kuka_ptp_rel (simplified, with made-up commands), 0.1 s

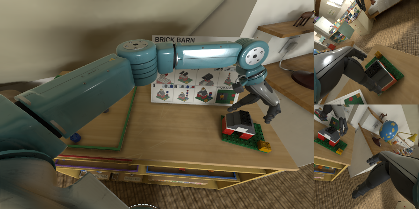R joints 19 82 27 138 77 -88 44, 455 -355 199, 0 0 -100, 100 0 0, 96, tips 15 -12 123, 21 106 124, 4 106 125. L joints 107 3 -85 62 100 -59 -24, 616 -99 114, 0 0 -100, -19 98 0, 96, tips 15 12 123, 24 -106 124, 6 -106 125. Torso joints 112. Base. Head 32 49. Camera 230 41 457, 56 35 -76, 53 -85 0

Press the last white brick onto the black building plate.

R: PTP_REL {A1 0.02, A2 0.07, A3 -0.01, A4 0.05, A5 0.03, A6 0.02, A7 0.07}
L: PTP_REL {A1 0.54, A2 2.14, A3 0.20, A4 3.27, A5 -0.22, A6 -0.29, A7 1.46}
L: SET_thumb({thumb_x 0.1, thumb_y -4.0, thumb_z 0.5})
L: SET_index({index_x 0.0, index_y 3.9, index_z 0.5})
L: SET_middle({middle_x 0.0, middle_y 4.6, middle_z 0.0})
